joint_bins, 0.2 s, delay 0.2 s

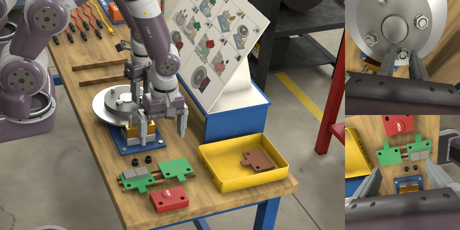R joints 16 24 14 120 0 22 -103, 373 -279 161, 0 0 -100, -100 5 0, 94. L joints -30 36 26 88 0 30 -45, 419 -22 104, 0 0 -100, 97 24 0, 31. Torso joints 749. Base. Camera -112 -1325 1070, 35 72 -59, 91 -40 6

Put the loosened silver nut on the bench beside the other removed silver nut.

128 128 128 128 128 128 128 254 128 128 128 128 128 129 109 1 128 128 128 128
